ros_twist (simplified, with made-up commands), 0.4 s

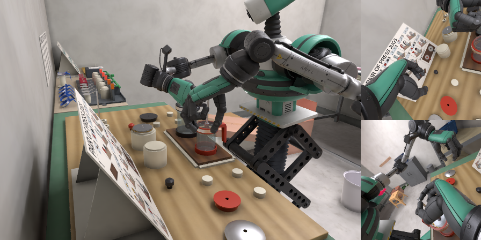R 379 119 236, -93 19 -32, 21 98 -1, 0, tips 18 35 106, 19 51 108, 6 45 64, -10 42 57, -22 42 52. L 513 321 225, 0 0 -100, -76 65 0, 30, tips 15 -24 124, 24 -69 125, 6 -69 125, -10 -40 66, -21 -39 60. Base. Camera 799 831 466, -38 -85 -36, -92 40 1

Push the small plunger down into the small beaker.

right_twist: {linear: {x: -0.001, y: 0.000, z: -0.043}, angular: {x: 0.00, y: 0.00, z: 0.00}}
right_gripper: {position: 0.000}
right_thumb: {thumb_x: 0.000, thumb_y: 0.000, thumb_z: 0.000}
right_index: {index_x: 0.000, index_y: 0.000, index_z: 0.000}
right_middle: {middle_x: 0.000, middle_y: 0.000, middle_z: 0.000}
right_ring: {ring_x: 0.000, ring_y: 0.000, ring_z: 0.000}
right_little: {little_x: 0.000, little_y: 0.000, little_z: 0.000}
left_twist: {linear: {x: 0.000, y: 0.000, z: 0.000}, angular: {x: 0.00, y: 0.00, z: 0.00}}
left_gripper: {position: 0.030}
left_thumb: {thumb_x: 0.000, thumb_y: 0.000, thumb_z: 0.000}
left_index: {index_x: 0.000, index_y: 0.000, index_z: 0.000}
left_middle: {middle_x: 0.000, middle_y: 0.000, middle_z: 0.000}
left_ring: {ring_x: 0.000, ring_y: 0.000, ring_z: 0.000}
left_little: {little_x: 0.000, little_y: 0.000, little_z: 0.000}
cmd_vel: {linear: {x: 0.000, y: 0.000}, angular: {z: 0.000}}
